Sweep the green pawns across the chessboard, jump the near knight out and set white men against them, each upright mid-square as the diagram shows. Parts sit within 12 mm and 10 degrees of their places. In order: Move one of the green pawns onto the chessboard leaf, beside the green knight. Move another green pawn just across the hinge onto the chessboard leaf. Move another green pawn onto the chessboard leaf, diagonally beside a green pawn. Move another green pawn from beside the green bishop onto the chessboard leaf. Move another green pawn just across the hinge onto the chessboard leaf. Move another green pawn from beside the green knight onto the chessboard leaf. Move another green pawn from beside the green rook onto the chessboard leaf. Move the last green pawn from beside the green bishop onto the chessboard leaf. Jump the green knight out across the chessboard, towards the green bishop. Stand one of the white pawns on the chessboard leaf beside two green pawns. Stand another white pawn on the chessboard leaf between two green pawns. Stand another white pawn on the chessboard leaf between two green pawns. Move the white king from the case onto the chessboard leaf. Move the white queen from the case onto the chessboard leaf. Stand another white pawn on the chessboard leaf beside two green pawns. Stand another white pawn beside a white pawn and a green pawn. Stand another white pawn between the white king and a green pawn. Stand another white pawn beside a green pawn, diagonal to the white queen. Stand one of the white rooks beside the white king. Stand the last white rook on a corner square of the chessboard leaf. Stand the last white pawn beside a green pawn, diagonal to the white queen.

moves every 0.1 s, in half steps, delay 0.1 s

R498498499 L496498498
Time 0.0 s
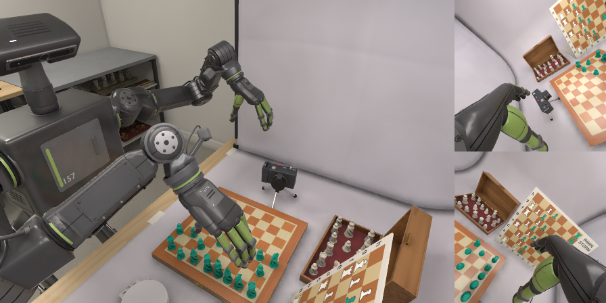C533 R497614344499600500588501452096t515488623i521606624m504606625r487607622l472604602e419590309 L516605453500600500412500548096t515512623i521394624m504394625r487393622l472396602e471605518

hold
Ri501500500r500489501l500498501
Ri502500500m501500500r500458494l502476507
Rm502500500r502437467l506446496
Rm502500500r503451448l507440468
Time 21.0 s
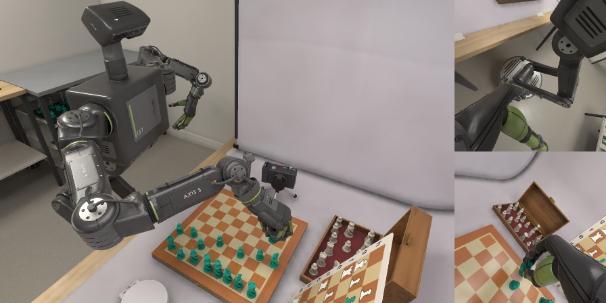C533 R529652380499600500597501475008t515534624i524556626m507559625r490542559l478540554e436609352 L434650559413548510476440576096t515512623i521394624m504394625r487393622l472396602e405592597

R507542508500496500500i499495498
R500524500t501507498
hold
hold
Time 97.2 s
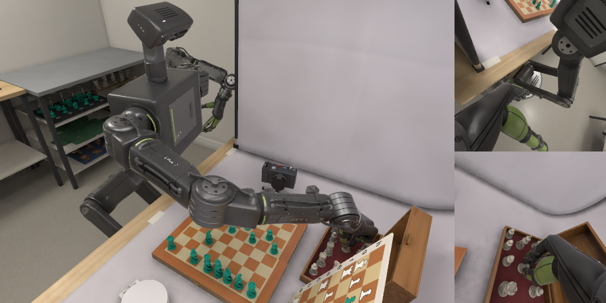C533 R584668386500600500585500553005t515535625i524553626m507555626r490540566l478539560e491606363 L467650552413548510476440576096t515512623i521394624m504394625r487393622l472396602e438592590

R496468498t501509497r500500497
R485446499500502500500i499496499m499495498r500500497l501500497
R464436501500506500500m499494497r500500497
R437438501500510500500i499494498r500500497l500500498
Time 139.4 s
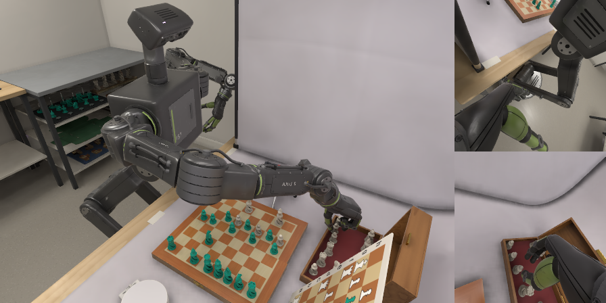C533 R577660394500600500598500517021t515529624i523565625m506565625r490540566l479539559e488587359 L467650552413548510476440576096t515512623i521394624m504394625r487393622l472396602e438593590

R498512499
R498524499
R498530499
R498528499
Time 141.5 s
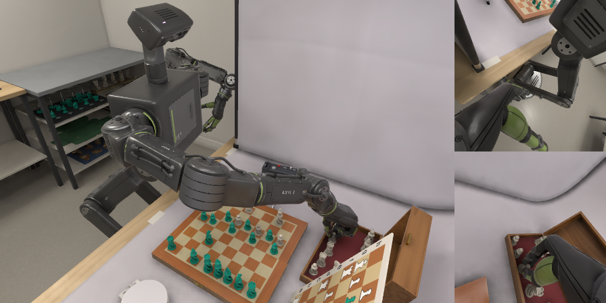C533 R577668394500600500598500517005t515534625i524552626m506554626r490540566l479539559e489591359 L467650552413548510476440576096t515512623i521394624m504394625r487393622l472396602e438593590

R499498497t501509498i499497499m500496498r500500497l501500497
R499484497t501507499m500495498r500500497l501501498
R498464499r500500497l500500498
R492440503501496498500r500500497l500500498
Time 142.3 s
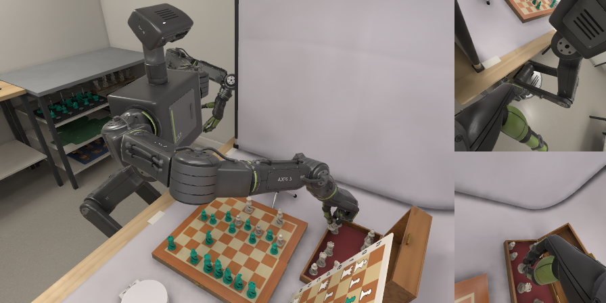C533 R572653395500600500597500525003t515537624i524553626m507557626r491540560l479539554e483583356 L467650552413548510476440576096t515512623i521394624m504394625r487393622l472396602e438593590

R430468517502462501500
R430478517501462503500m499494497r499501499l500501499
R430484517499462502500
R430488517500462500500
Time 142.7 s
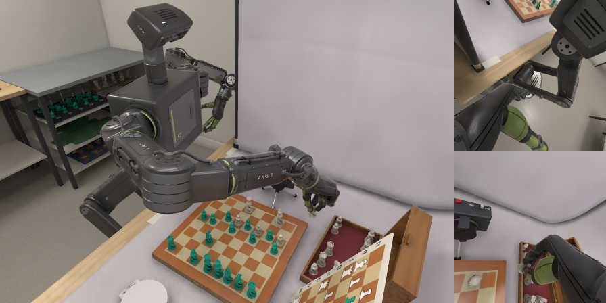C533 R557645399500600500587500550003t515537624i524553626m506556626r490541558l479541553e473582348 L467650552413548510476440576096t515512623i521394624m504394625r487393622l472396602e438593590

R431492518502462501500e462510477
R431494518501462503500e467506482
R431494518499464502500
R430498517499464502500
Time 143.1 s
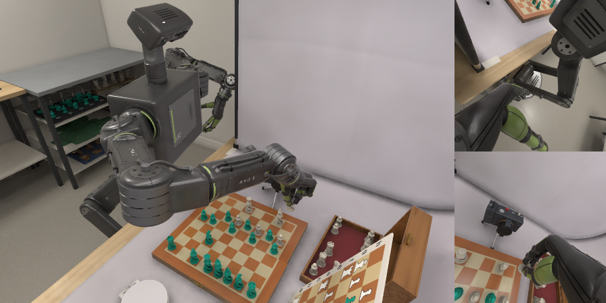C533 R542643403501600500569500572003t515537624i524553626m506556626r490541558l478541552e465583343 L467650552413548510476440576096t515512623i521394624m504394625r487393622l472396602e438593590

R431500518501462503500
R432502516502462501500
R432504516500464500500e474508490
R431506518499464502500e477504491
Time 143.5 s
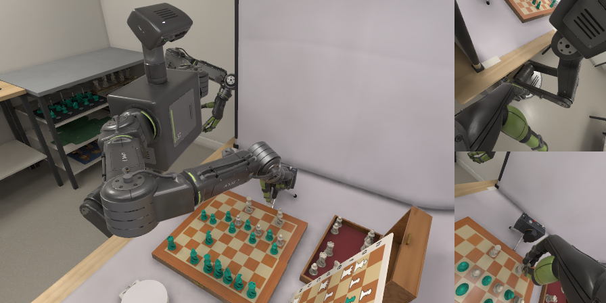C533 R527642407500600500547500588003t515537624i524553626m506556626r490541558l478541552e458587340 L467650552413548510476440576096t515512623i521394624m504394625r487393622l472396602e438593590

R431508518499464502500e481508493
R432510516501462503500e485510495
R432512516501462503500
R434516517500464500500
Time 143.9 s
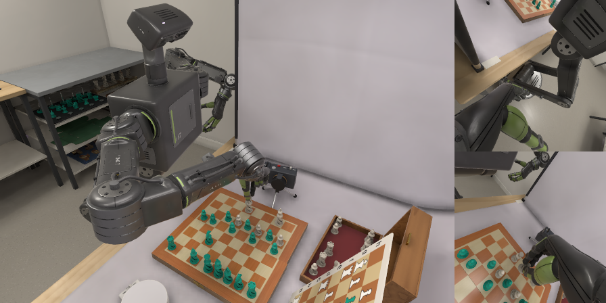C533 R512644411500600500521500598003t515537624i524553626m506556626r490541558l478541552e454588339 L467650552413548510476440576096t515512623i521394624m504394625r487393622l472396602e437593590

R433518519500464500500
R433528519499464502500
R439536517501466503500
R458544509502476501500e502516501
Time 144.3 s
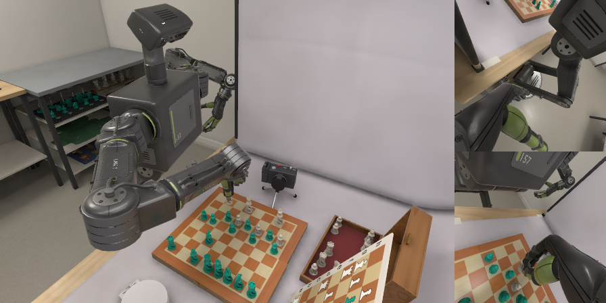C533 R497648416501600500494500600003t515537624i524553626m506556626r490541558l478541552e451591338 L467650552413548510476440576096t515512623i521394624m504394625r487393622l472396602e437593590

R480544504500488500500
R496528500
hold
R501500498
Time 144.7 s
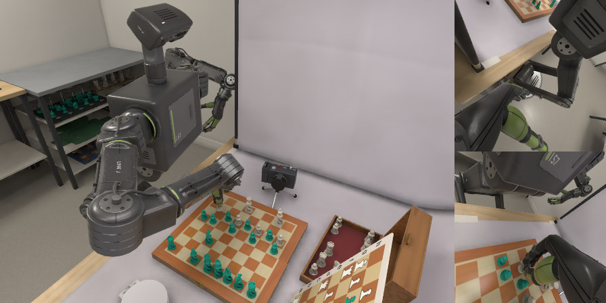C533 R491656417500600500482500598003t515537624i524553626m506556626r490541558l478541552e452594338 L467650552413548510476440576096t515512623i521394624m504394625r487393622l472396602e437593590

hold
R501502498
R503512499
R503522499
R503526499
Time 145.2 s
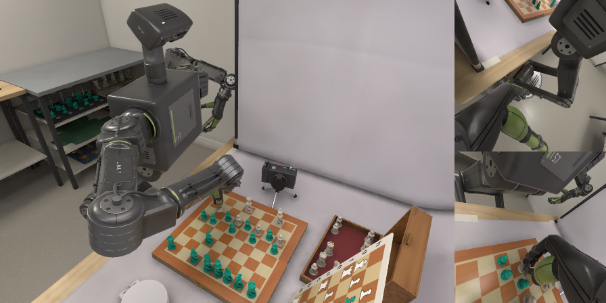C533 R491657417500600500483500598003t515537624i524553626m506556626r490541558l478541552e452595338 L467650552413548510476440576096t515512623i521394624m504394625r487393622l472396602e438593590

R503524499
R503516499
R503510499t501505498i499498499m500495498r500501500
Rt500502500i500499500m500498500
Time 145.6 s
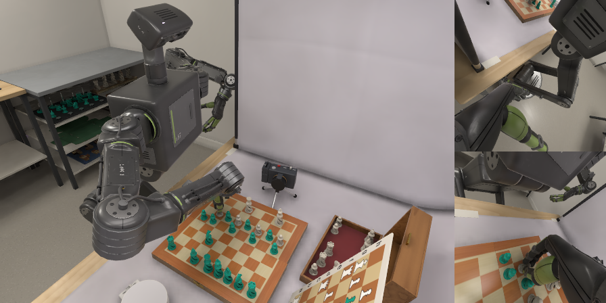C533 R492662417500600500483500598003t515537624i524553626m506556626r490541558l478541552e453597338 L467650552413548510476440576096t515512623i521394624m504394625r487393622l472396602e438593590

R501504498t500499500i500501500m500502500r500499500
Rt500497500i500504500m500504500r500499500
R501502498t500495500i500506500m500506500
Rt500491500i500514500m500510500r500500503l500498502
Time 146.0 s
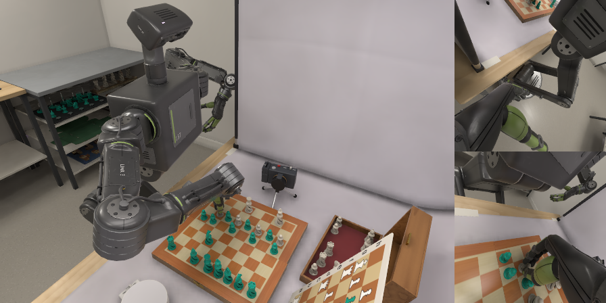C533 R492663417500600500483500598006t515535625i524554625m506557625r490541558l478541552e453597338 L467650552413548510476440576096t515512623i521394624m504394625r487393622l472396602e438593590

Rt500495500m500506500r500499504l501498503
Ri500506500l501499505
Rr500500502
Ri500499500r500500502l500500503
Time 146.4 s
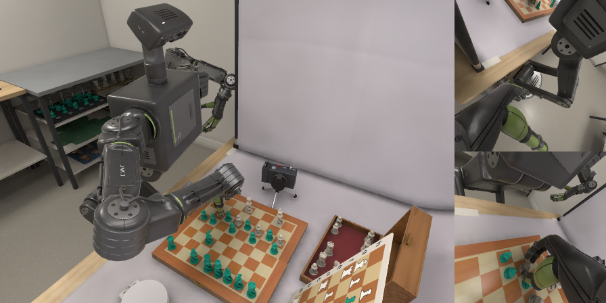C533 R492663417500600500483500598023t515528625i524567625m506565625r490540561l479539556e453597338 L467650552413548510476440576096t515512623i521394624m504394625r487393622l472396602e437593590

Ri500499500r500500502
Rm501500500r500500502l500500502
Rr500500502
Rr500500502
hold
R501496498
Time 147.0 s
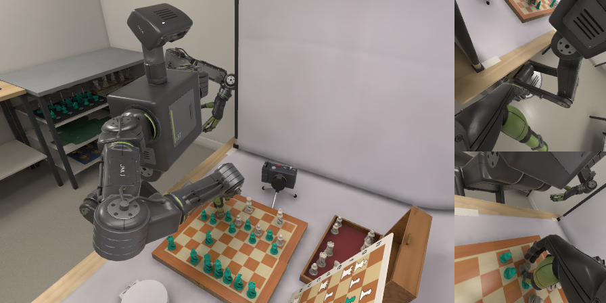C533 R492663417500600500483500598023t515528625i524566625m507565625r490540565l479539560e453597338 L467650552413548510476440576096t515512623i521394624m504394625r487393622l472396602e438593590

R501472498
R503444499
R512418499500506500500e494464499
R524406496500512500500e498456504
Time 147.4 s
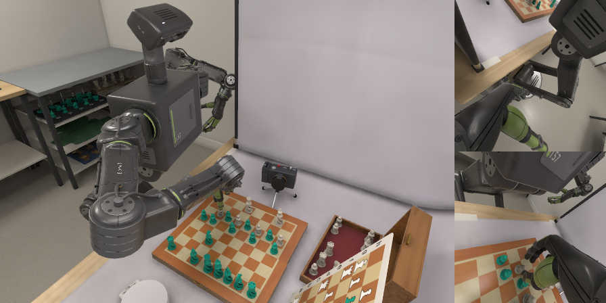C533 R492655417500600500483500599023t515528625i524566625m507565625r490540566l479539560e452595338 L467650552413548510476440576096t515512623i521394624m504394625r487393622l472396602e438593590

R547414494500522500500e505458504
R566430492501532503500
R577446492502536501500
R579464491500538500500
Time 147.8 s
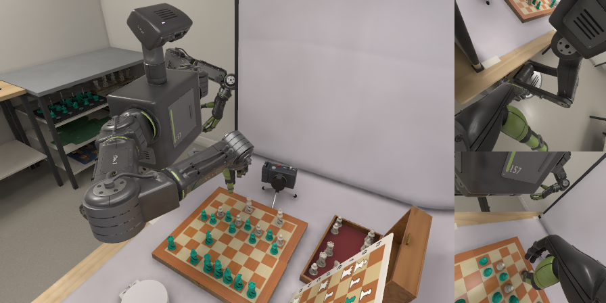C533 R503638416500600500502500600023t515528625i524566625m507565625r490540566l479539560e453587339 L467650552413548510476440576096t515512623i521394624m504394625r487393622l472396602e438593590

R579478491500538500500
R579484491500538500500e529480514
R577490492500536500500e529480514
R577494492501536498500e530480516
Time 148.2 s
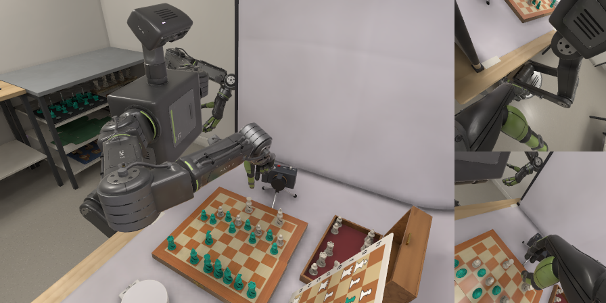C533 R520633415499600500529501596023t515528625i524566625m507565625r490540566l479539560e459583341 L467650552413548510476440576096t515512623i521394624m504394625r487393622l472396602e438593590

R579498491501538498500
R578500491501538498500
R577504492501538498500
R577508492500536500500
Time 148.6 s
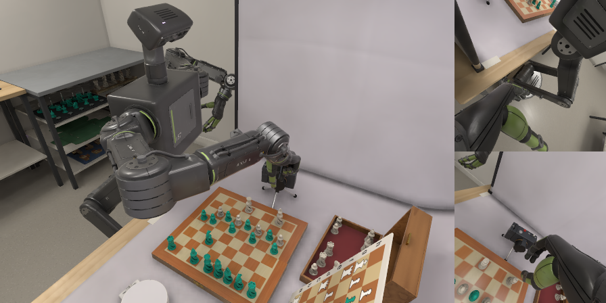C533 R536633414499600500554500584023t515528625i524566625m507565625r490540566l479539560e466580345 L467650552413548510476440576096t515512623i521394624m504394625r487393622l472396602e438593590

R577512492500536500500
R577514492501538498500e541482531
R575518491501538498500
R577520492499538497500
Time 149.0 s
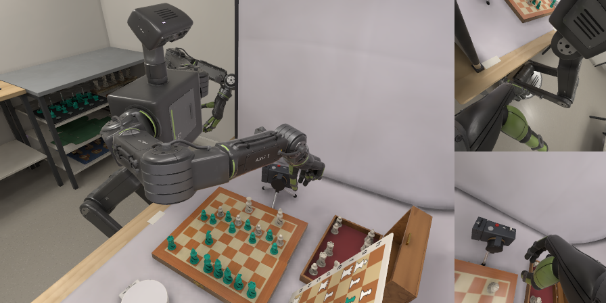C533 R553636412499600500575500566023t515528625i524566625m507565625r490540566l479539560e475578350 L467650552413548510476440576096t515512623i521394624m504394625r487393622l472396602e438593590

R577528492498536499500
R577530492500536500500
R575538491500538500500
R575544491501538498500e551508551
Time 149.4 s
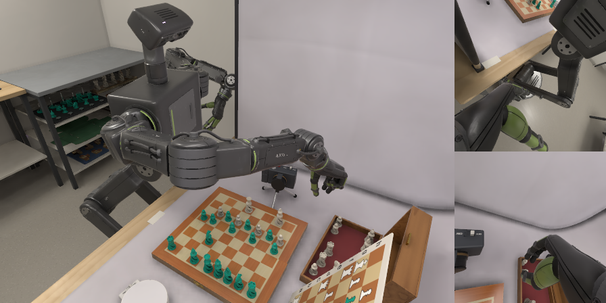C533 R570642411499600500590501543023t515528625i524566625m507565625r490540566l479539560e485577359 L467650552413548510476440576096t515512623i521394624m504394625r487393622l472396602e438593590

R571558492501534498500
R563566493498530499500
R541566493498520499500
R520552496499510497500
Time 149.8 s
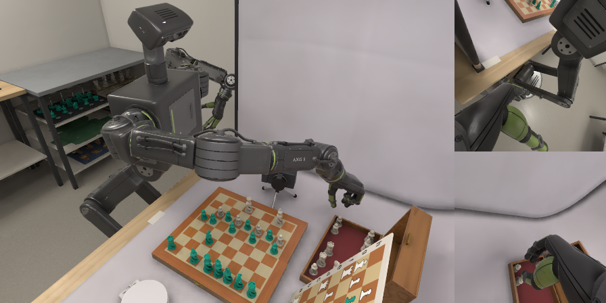C533 R584654410499600500598501520022t515528625i524566625m507565625r490540566l479539560e495582369 L467650552413548510476440576096t515512623i521394624m504394625r487393622l472396602e438593590

R504532495
R498510499500502500500
R498500499
R498498499500500500500
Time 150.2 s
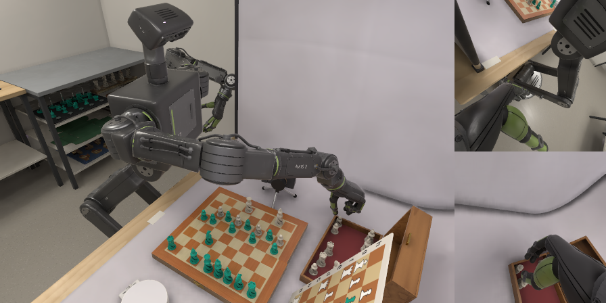C533 R585660410500600500599500517022t515528625i524566625m507565625r490540566l479539560e498586372 L467650552413548510476440576096t515512623i521394624m504394625r487393622l472396602e438593590

hold
hold
R501512498
R501524498e505508507
R498530499
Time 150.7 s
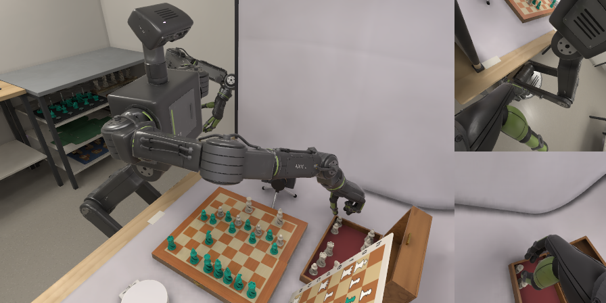C533 R586661410500600500599500517022t515528625i524566625m507565625r490540566l479539560e498586372 L467650552413548510476440576096t515512623i521394624m504394625r487393622l472396602e438593590

R499526497
R499522497
R501516498
R500508500
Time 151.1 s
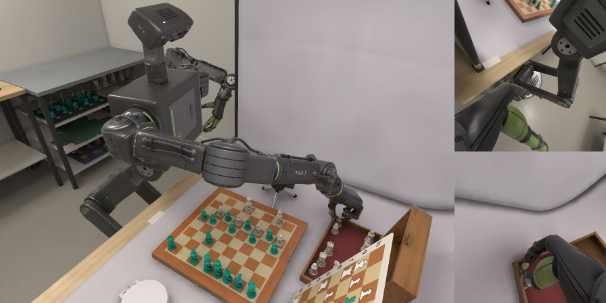C533 R585667409500600500599500517022t515528625i524566625m507565625r490540566l479539560e499589373 L467650552413548510476440576096t515512623i521394624m504394625r487393622l472396602e438593590

hold
Rt500506500i500495500m500495500
hold
Rt500506500i500495500m500494500
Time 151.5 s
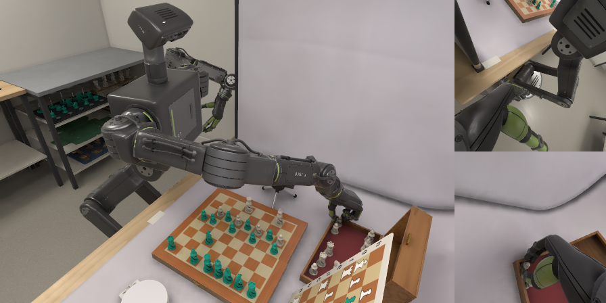C533 R585668410500600500599500517018t515530625i524563626m507563626r490540566l479539560e499590373 L467650552413548510476440576096t515512623i521394624m504394625r487393622l472396602e438593590

Rt500506500i500495500m500494500
Rt500506500i500495500m500494500
Rt500507500i500494500m500494500
Rt500507500i500494500m500494500
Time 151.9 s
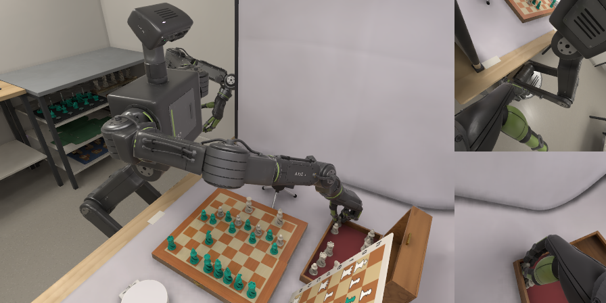C533 R585668410500600500599500517006t515535625i524557626m507556626r490540566l479539560e499590373 L467650552413548510476440576096t515512623i521394624m504394625r487393622l472396602e438593590

Rt500505499m499498499
Rt501509497i499497499m499496498r500500499l500500499
Rt501512496i499497498m499495497r500500497l500500497
R499500497l501500497
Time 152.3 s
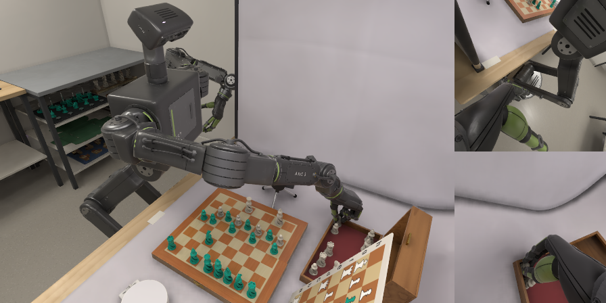C533 R585668410500600500599500517003t515536626i524555626m506554626r490540565l478539559e499590373 L467650552413548510476440576096t515512623i521394624m504394625r487393622l472396602e438593590

R499486497i499496498r500500497
R498468499t500510497i498495498r500500497l501501498
R494440499501496498500
R487422500500494500500t500508497i498494498r500500497l500500498e483456485
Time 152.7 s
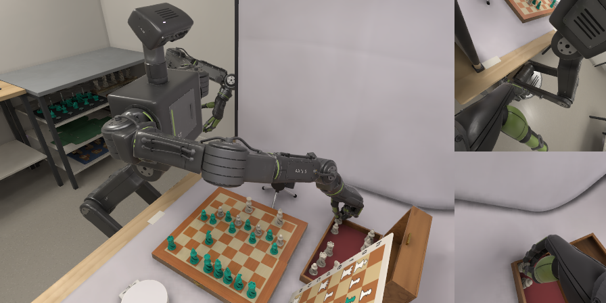C533 R585663410500600500598500517002t515538625i524556626m506554626r490540561l479540556e498588372 L467650552413548510476440576096t515512623i521394624m504394625r487393622l472396602e438593590

R472408502500488500500r500501498l500500498e472448475
R455408505500480500500e463450467
R440414505500472500500e454462456
R430428507500466500500r500501499l500501499e451472454
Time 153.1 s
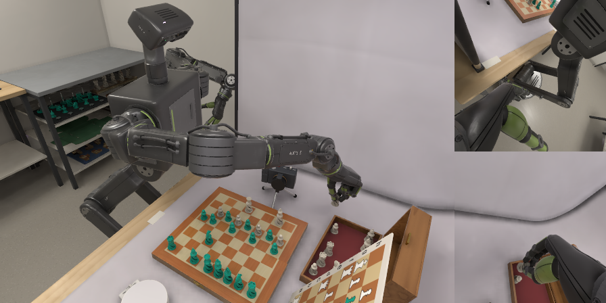C533 R578645411500600500596500528002t515538625i524556626m506554626r490541559l479540554e492578367 L467650552413548510476440576096t515512623i521394624m504394625r487393622l472396602e438593590

R426444507499464502500e450480456
R424456506501462503500e454494458
R423468508502462501500e454504458
R424476506502462501500e457506464
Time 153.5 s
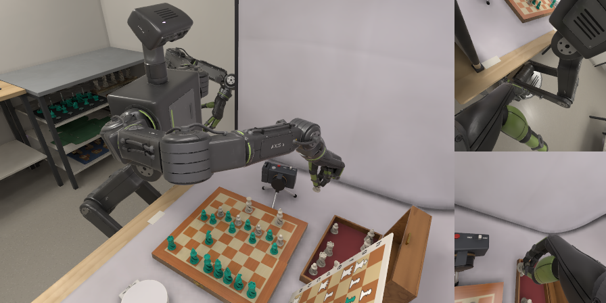C533 R563633412500600500585500553002t515538625i524556626m506554626r490542558l478541553e482573357 L467650552413548510476440576096t515512623i521394624m504394625r487393622l472396602e438593590

R424482506499464502500
R423488508499464502500
R425492509499462502500
R426496507501462503500
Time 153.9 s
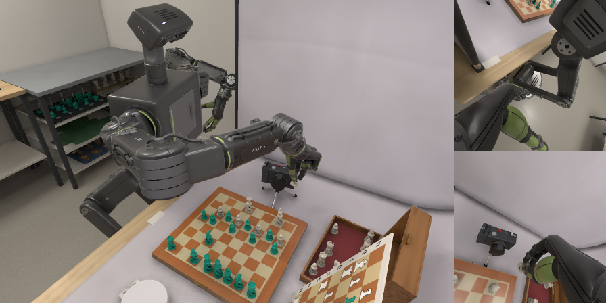C533 R546629414501600500568500573002t515538625i524556626m506554626r490542558l478541553e473575350 L467650552413548510476440576096t515512623i521394624m504394625r487393622l472396602e437593590

R426500507502462501500
R426504507502464501500e469512481
R426508507499464502500
R426510507499464502500
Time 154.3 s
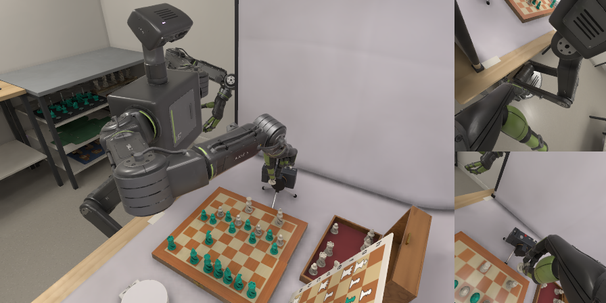C533 R530629416501600500545500589002t515538625i524556626m506554626r490542558l478541553e465578345 L467650552413548510476440576096t515512623i521394624m504394625r487393622l472396602e437593590

R425512509501464503500
R425514509501464503500
R428518508500464500500
R428522508500464500500e478514490
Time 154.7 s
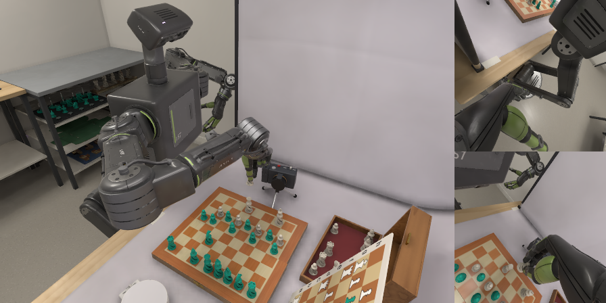C533 R514632418500600500520500598002t515538625i524556626m506554626r490542558l478541553e460582342 L467650552413548510476440576096t515512623i521394624m504394625r487393622l472396602e438593590

R428526508499464502500e482512491
R428530508499464502500e484514492
R428538508501464503500e487518494
R428546508501464503500
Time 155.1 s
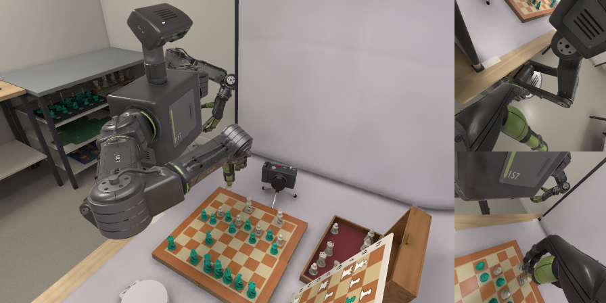C533 R498638420501600500493500600002t515538625i524556626m506554626r490542558l478541553e455586339 L467650552413548510476440576096t515512623i521394624m504394625r487393622l472396602e438593590

R435560507500468500500
R449568505500474500500
R468564502500484500500
R488552501500492500500
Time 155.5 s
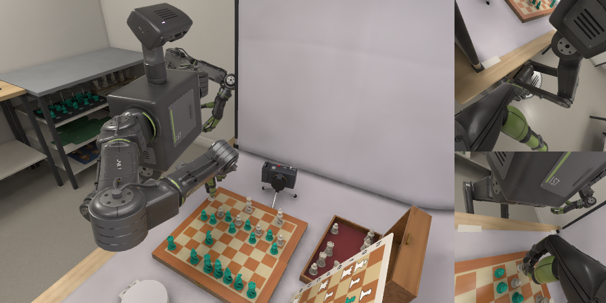C533 R485651422500600500472500596002t515538625i524556626m506554626r490542558l478541553e454592338 L467650552413548510476440576096t515512623i521394624m504394625r487393622l472396602e438593590

R498530499
hold
hold
hold
hold
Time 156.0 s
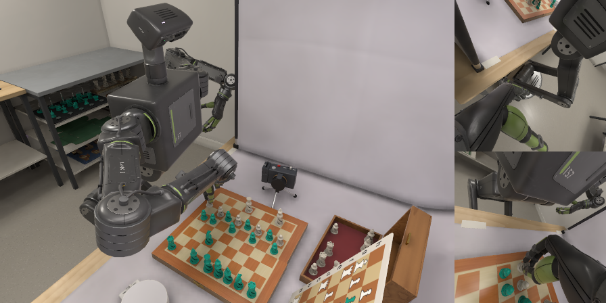C533 R484656422500600500470500595002t515538625i524556626m506554626r490542558l478541553e454595338 L467650552413548510476440576096t515512623i521394624m504394625r487393622l472396602e438593590

hold
R503498499
hold
R503500499
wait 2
R503510499
R503522499
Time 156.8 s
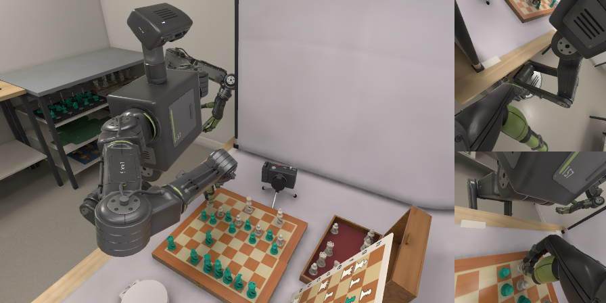C533 R485656422500600500470500595002t515538625i524556626m506554626r490542558l478541553e455595338 L467650552413548510476440576096t515512623i521394624m504394625r487393622l472396602e438593590

R502528501e508506502
R503524499
R503518499
R503510499t500506498i499495498m500497498r500501499
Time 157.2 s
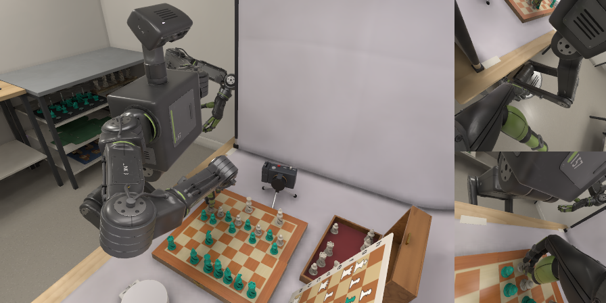C533 R485662422500600500470500595002t515538625i524556626m506554626r490542558l478541553e456597339 L467650552413548510476440576096t515512623i521394624m504394625r487393622l472396602e438593590

R501506498t500502499i500498499m500499499r500500499
Rt500499500i500502500m500501500r500499500
R501502498t500498500i500504501m500504501r500500501
Rt500496500i500506501m500506501
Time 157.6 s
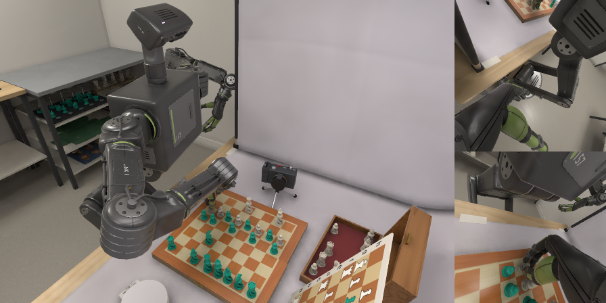C533 R485663422500600500470500595004t515536625i524557626m506554625r490541558l478541553e456597339 L467650552413548510476440576096t515512623i521394624m504394625r487393622l472396602e438593590

Rt500490500i500511500m500513500r500500502l500498502
Rt500493500i500510499m500510499l501498503
Ri500504499m500505499r500500502l501498503
Ri500499500r500500502l501499503
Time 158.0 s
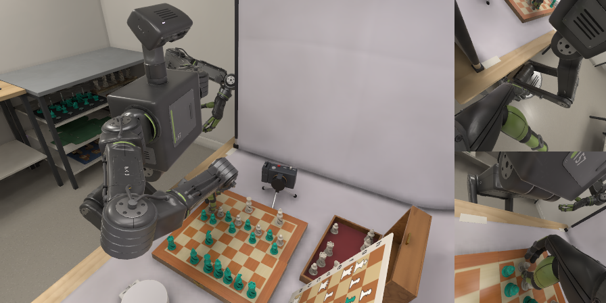C533 R485663422500600500470500595024t514528625i524567625m506566625r490541560l479539555e456598339 L467650552413548510476440576096t515512623i521394624m504394625r487393622l472396602e437593590

Rl500500502
Rr499500502l500500502
Rr499500502
Rl500500502
Rr500500502
hold
R501496498
R503474499r500499501
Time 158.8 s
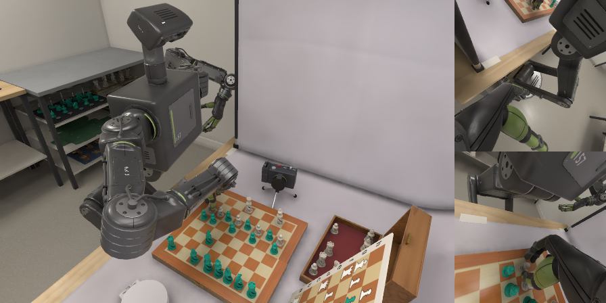C533 R485663422500600500470500595023t515528625i524565626m506566625r490541564l479539559e456598339 L467650552413548510476440576096t515512623i521394624m504394625r487393622l472396602e438593590

R508448497500502500500
R528428493500510500500r500499501
R550424488502518501500
R572432483502526501500e510466507
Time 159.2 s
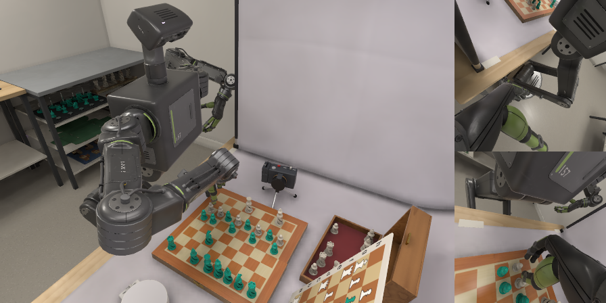C533 R487653422501600500473500596023t515528625i524565626m506566625r490540566l479539559e455594339 L467650552413548510476440576096t515512623i521394624m504394625r487393622l472396602e438593590

R587444480499530502500e520466509
R597456478499532502500e524478509
R599464478500534500500e524484509
R602470478501536498500e529482514
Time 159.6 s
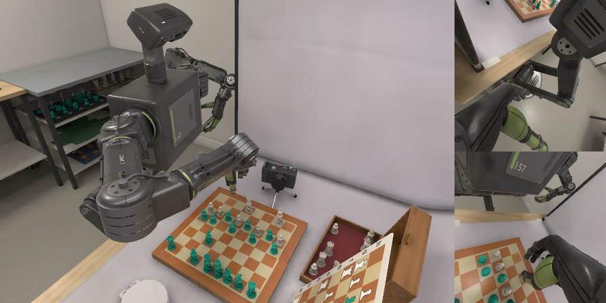C533 R505641418499600500493500600023t515528625i524565626m506566625r490540566l479539559e459588340 L467650552413548510476440576096t515512623i521394624m504394625r487393622l472396602e438593590

R600476477500536500500
R602482476500536500500
R602486478501536498500
R602494478501536498500e542488524
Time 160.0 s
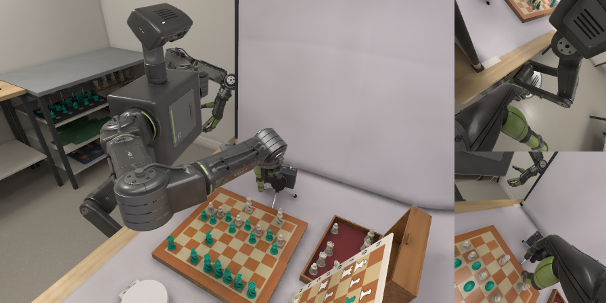C533 R526636414499600500520500598023t515528625i524565626m506566625r490540566l479539559e466585344 L467650552413548510476440576096t515512623i521394624m504394625r487393622l472396602e438593590

R602498476498536499500
R602504476498536499500
R600512477501536498500
R600520477501536498500e546506533
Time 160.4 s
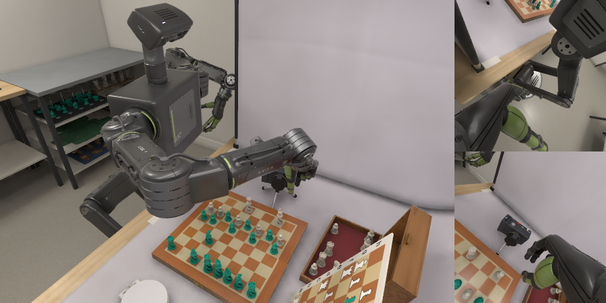C533 R548635409499600500545500589023t515528625i524565626m506566625r490540566l479539559e475583349 L467650552413548510476440576096t515512623i521394624m504394625r487393622l472396602e438593590

R599528478499536497500e550504539
R594542479498534499500e551516542
R585556479498530499500e546526542
R568570484499524497500
